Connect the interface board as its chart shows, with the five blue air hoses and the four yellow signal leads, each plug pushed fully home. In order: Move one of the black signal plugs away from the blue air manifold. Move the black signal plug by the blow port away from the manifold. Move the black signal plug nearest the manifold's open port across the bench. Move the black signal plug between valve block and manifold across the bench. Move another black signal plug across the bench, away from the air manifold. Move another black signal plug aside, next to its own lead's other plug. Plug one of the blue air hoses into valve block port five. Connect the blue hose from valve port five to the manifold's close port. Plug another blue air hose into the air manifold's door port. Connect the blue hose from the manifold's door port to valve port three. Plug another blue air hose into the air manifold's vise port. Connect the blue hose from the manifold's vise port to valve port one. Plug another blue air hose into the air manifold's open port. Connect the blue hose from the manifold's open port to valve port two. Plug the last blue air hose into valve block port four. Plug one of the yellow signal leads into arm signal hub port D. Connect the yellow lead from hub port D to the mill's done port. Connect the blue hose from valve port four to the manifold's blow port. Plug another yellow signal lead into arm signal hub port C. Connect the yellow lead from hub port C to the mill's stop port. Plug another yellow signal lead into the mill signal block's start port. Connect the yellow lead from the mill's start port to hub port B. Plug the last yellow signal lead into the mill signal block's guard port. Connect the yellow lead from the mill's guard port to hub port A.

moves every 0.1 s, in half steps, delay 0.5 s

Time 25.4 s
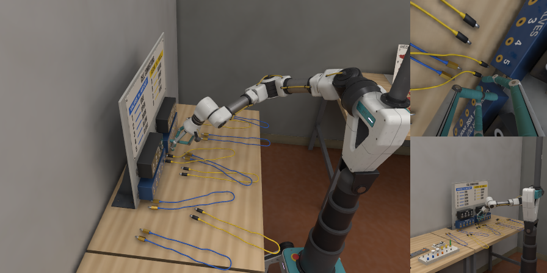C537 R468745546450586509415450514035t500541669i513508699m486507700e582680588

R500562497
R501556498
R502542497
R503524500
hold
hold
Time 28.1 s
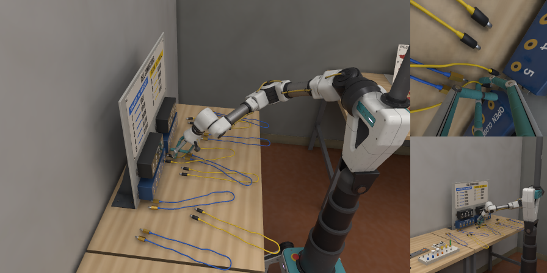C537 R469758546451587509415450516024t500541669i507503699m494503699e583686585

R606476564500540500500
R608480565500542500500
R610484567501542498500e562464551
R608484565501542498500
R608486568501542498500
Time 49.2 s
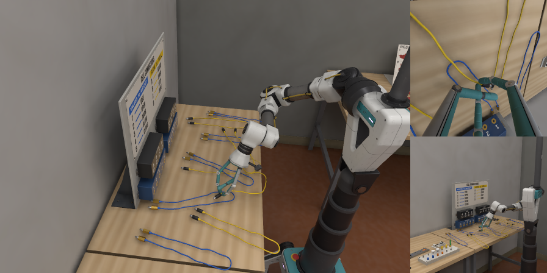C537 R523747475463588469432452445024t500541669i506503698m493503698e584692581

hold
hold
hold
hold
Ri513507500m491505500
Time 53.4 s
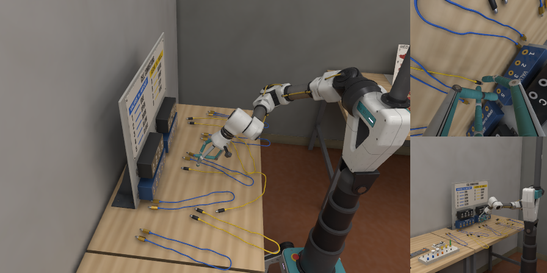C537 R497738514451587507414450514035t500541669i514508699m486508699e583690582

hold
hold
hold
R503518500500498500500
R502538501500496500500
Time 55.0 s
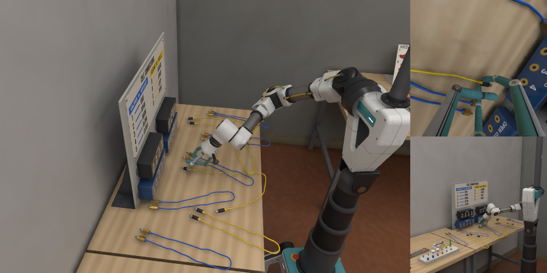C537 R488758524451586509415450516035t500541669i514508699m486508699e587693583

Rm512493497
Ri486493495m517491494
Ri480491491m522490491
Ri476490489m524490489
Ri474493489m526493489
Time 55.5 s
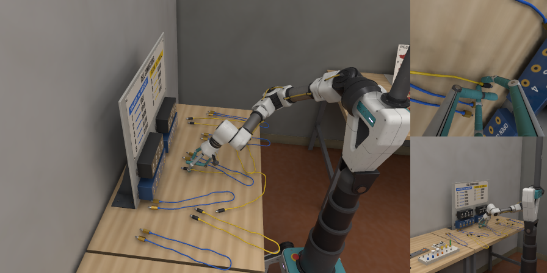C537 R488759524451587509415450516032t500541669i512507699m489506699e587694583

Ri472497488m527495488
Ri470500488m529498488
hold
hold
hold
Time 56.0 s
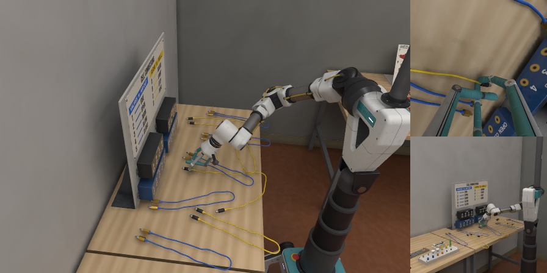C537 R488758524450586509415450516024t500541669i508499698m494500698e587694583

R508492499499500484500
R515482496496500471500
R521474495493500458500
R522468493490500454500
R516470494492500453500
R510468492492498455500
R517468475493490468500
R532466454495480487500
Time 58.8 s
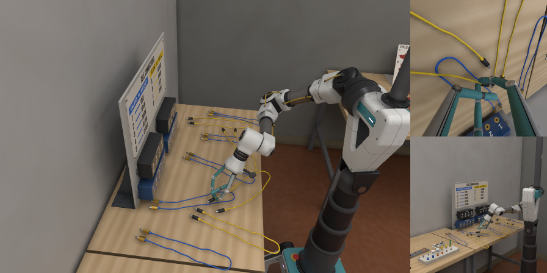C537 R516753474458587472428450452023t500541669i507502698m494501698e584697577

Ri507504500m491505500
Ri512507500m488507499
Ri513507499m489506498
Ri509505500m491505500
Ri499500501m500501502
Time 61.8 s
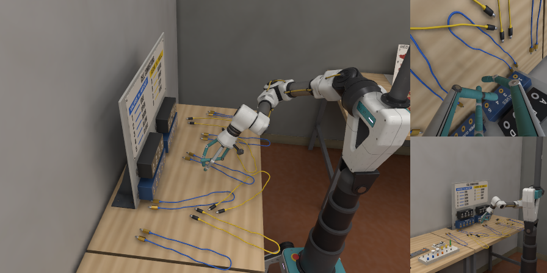C537 R504737507451586490415450485035t500541669i513507699m487508700e588687589

R459526601500524500500
R461536573502514501500
R466538542502508501500
R479530517
hold
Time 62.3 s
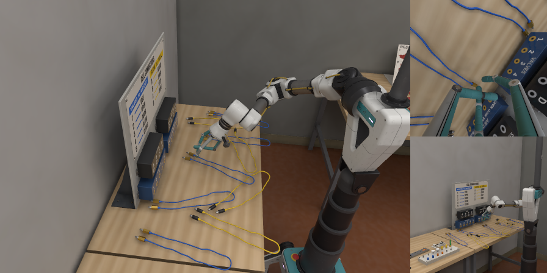C537 R496738529450587506414450512035t500541669i513507699m487508700e591685592

hold
hold
hold
R501518496500506500500
R502538494500512500500
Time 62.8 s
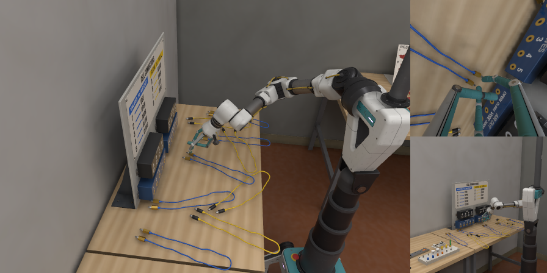C537 R489745542451587511416450520035t500541669i513507699m487508700e593685594

R503558492500516500500
R502564494500516500500
R503558492500512500500e500524483
R502544497
R502526497
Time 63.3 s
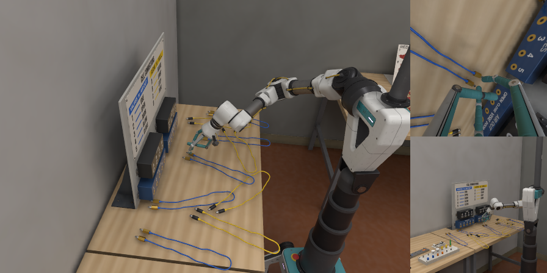C537 R489746542451587512416450521035t500541669i513507699m487508700e593686593

hold
hold
hold
hold
Ri487493497m513492497
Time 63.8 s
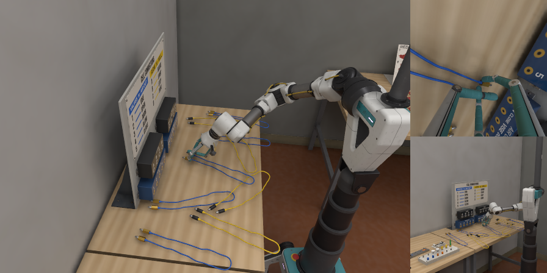C537 R489757541453587516418450528035t500541669i513507699m487508700e592692589

Ri481489494m519489494
Ri480489493m519488493
Ri479489491m521488491
Ri476492490m523490489
Ri474494488m525492488
Ri472497488m527496488
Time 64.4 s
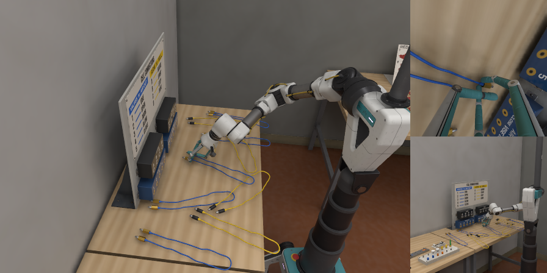C537 R489759541453587516418450528027t500541669i508505698m492505699e593692588

Ri470500488m529499488
hold
hold
hold
hold
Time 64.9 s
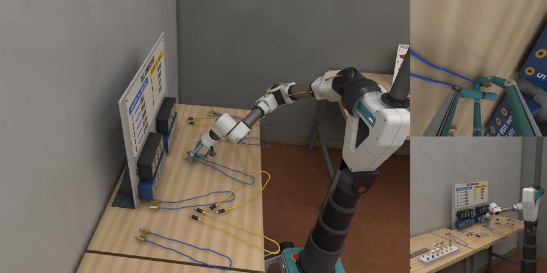C537 R489758541452586516418450528023t500541669i507499697m493499698e592692589

hold
hold
hold
R500476497
R497450491500498500500
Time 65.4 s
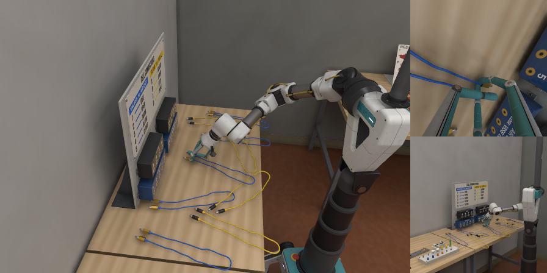C537 R489758541453587516418450528023t500541669i506501698m492501698e593692589

R485430463502488501500
R472428432502478501500
R455448415500472500500
R442470418500472500500
R438494445500480500500
R445508471e466498469
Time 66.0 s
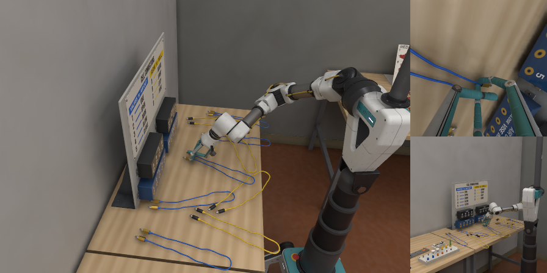C537 R489756541453587516418450528023t500541669i506501698m492501698e592691589

R462510491
R480506498
hold
hold
hold
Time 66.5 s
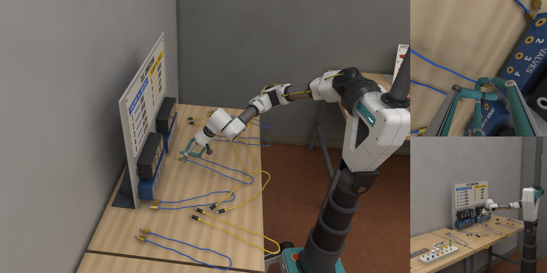C537 R480747527451587508415450515023t500541669i506501698m492501698e583691582

hold
hold
hold
R493496500
R484496499500498500500
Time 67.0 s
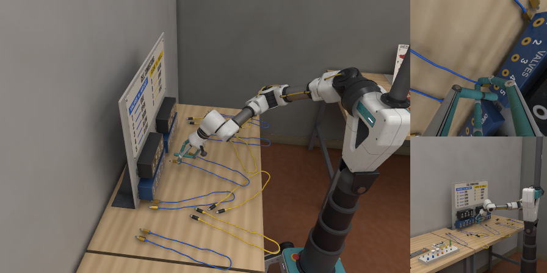C537 R475749526451587508414450513023t500541669i506501698m492501698e580690579

R477496498
R477496498
R480496501500498500500
R484496501
R487496501
R491496499
R491496499
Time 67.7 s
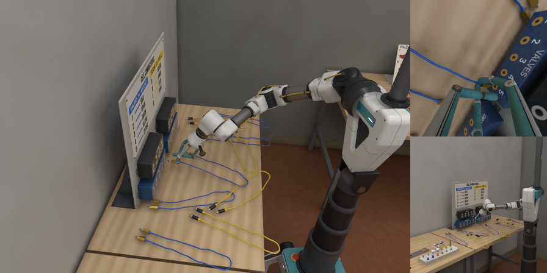C537 R472749526450587507414450513023t500541669i506501698m492501698e579690578

R491498499
R488498499
R488496499
hold
hold
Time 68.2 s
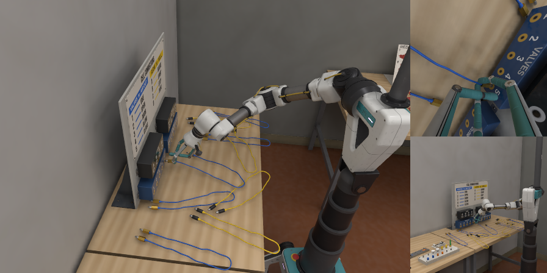C537 R469749526451587507414450512023t500541669i506501698m492501698e578690577

hold
hold
R492496501501500508500
R484496501502500514500
R481496503502500518500
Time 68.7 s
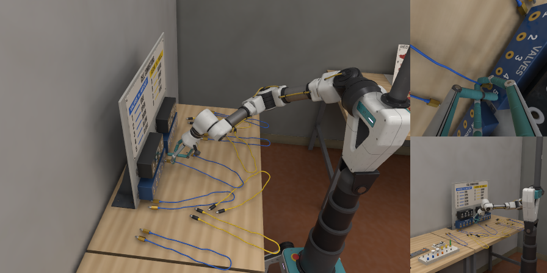C537 R467749526451587506414450512023t500541669i506500698m492500698e577690575

R482496502502500518500
R479494502502500518500
R474492502503500517500
R471492504
R468490504
Ri491516501m514514501
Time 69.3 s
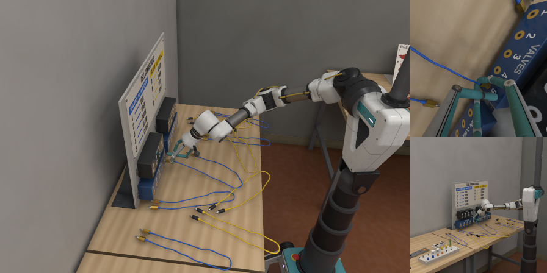C537 R465749527447584507417446511024t500541669i506498697m492498697e577691576

R482492502499500504500m516513501
R493494500i492517503m517512501
R504498498i492517503m519511500
R514500498500500497500m520511498
R519502497498500489500i490516500m521510495e497488508
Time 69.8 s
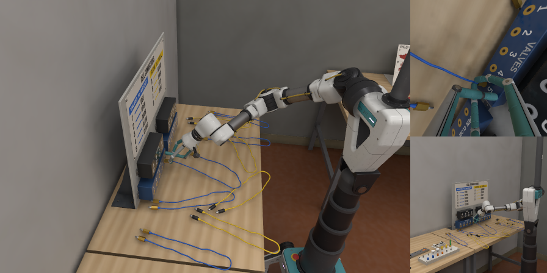C537 R462748527440580508421440511029t500541669i505491695m491491695e579692575

R515500496499500487500
hold
R505498493i488499495m507500495
Ri481496492m508499494
R502496494i476495490m510498494
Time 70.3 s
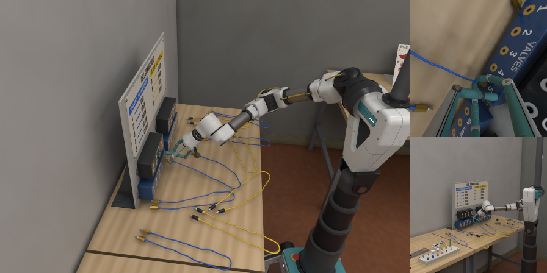C537 R464748527440580508421439511026t500541669i507495698m493494699e580692576

Ri473495488m518497492
Ri473496488m526495489
Ri491502494m513500494
Ri499507496m509502494
Ri506511497m504504495
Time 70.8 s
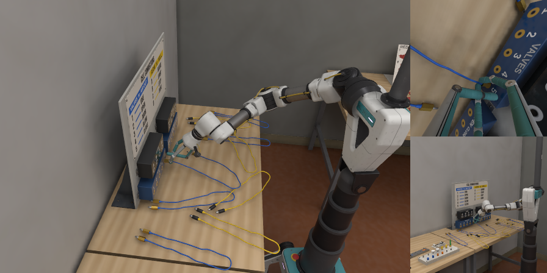C537 R465749527445583508418444511025t500541669i507502698m492502699e578691576

Ri509511499m500504498
Ri515510502m492503502
Ri514504505m490500505
Ri502495504m494499504
Ri494493503m499500503
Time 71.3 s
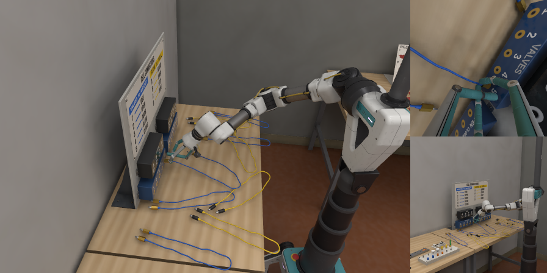C537 R465749527445583508418444511026t500541669i507504696m491504697e578691576

Ri492494501m502501501
Ri495497500
hold
hold
R517476500
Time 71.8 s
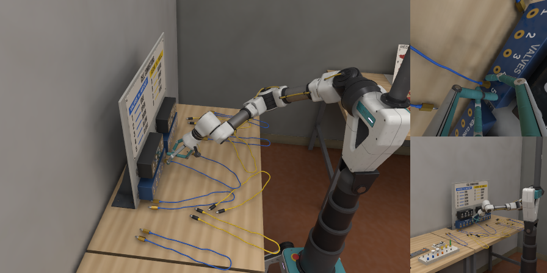C537 R465749527445583508418444511043t500541669i522513699m485507698e578691576

R535454505
R561434525500502500500
R577432546498506499500
R584444561499518494500
R584462565499528492500
R579480565498536489500e536480542
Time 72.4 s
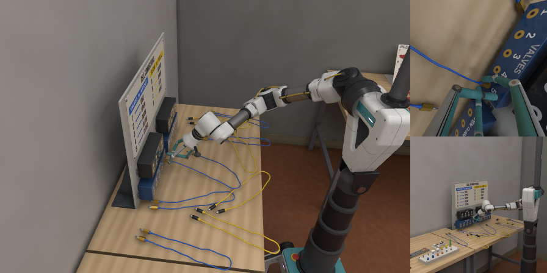C537 R465749527445583508418444511035t500541669i514508699m486508699e579691577

R579498565498536489500e539482542
R577512568499530492500
R575526567
R548538553501510496500
R517542531501504498500
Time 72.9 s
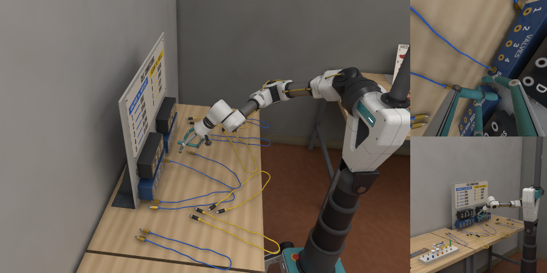C537 R479737535446584511418445518035t500541669i514508699m486508699e586686588

R496532512
hold
hold
hold
hold
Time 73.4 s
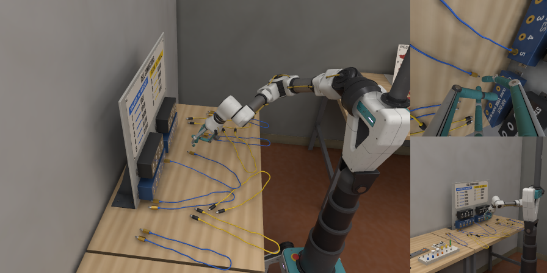C537 R493740548453586518420450533035t500541669i514508699m486508699e596683597

hold
R501518498
R503538500
R504558498500498500500
R504564498
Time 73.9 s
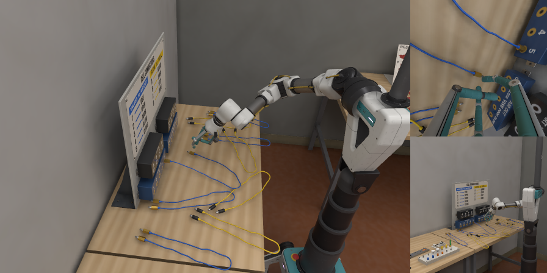C537 R494745551454587519420450534035t500541669i514508699m486508699e597685596

R502556497
R502544497
R501526498
hold
hold
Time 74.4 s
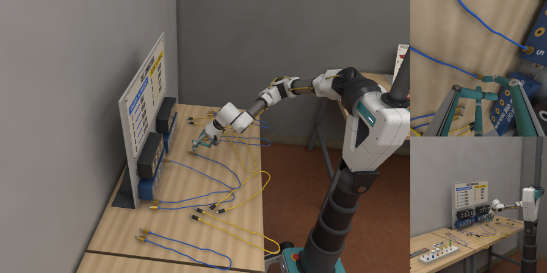C537 R494751551454587519420450533035t500541669i514508699m486508699e597686596

hold
hold
Ri487493497m514492497
hold
Rm515491495
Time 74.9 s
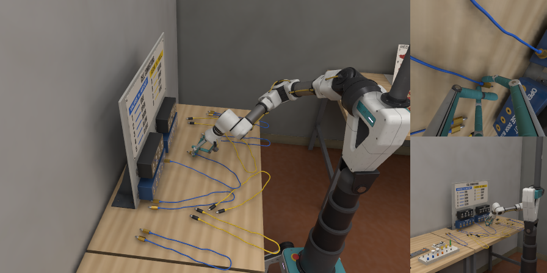C537 R494759551454587519420450533035t500541669i514508699m486508699e598690594

Ri486493495m519489492
Ri479491492m523488490
Ri476492490m524490489
Ri473495488m525492488
Ri471499488m527495488
Ri469502488m528498488
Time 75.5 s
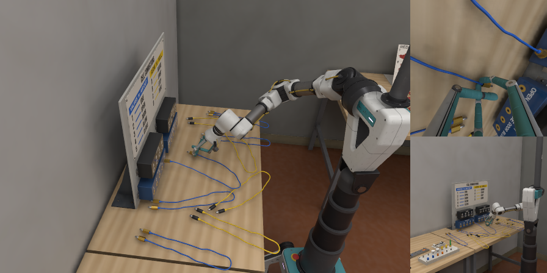C537 R494758551453586519420450533025t500541669i508503699m493503699e598690594

hold
hold
hold
R502478501
R499456504500498500500e499474516
